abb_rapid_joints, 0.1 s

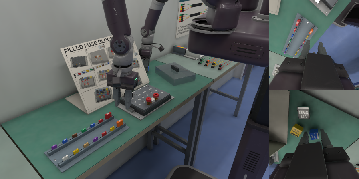R joints 5 92 -7 74 -1 21 -26, 510 -228 31, 0 0 -100, 37 -93 0, 44. L joints 26 42 38 110 -1 -11 -100, 294 301 135, 1 0 -100, -97 -25 -1, 30. Torso joints 898. Base. Camera -96 810 554, 48 -72 -49, -83 -56 1
T_ROB_R: MoveAbsJ [4.9,91.7,-6.7,73.9,-0.6,20.9,-26.2], vmax, fine, tool0;
T_ROB_R: g_MoveTo 43.8;
T_ROB_L: MoveAbsJ [25.8,42.4,37.6,110.4,-0.9,-11.2,-100.3], vmax, fine, tool0;
T_ROB_L: g_MoveTo 30.4;
Set_torso [898.4];
Set_base [0.0,0.0,0.0];

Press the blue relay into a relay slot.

T_ROB_R: MoveAbsJ [4.9,91.7,-6.7,73.9,-0.6,20.7,-26.2], vmax, fine, tool0;
Set_base [0.0,-0.1,0.0];
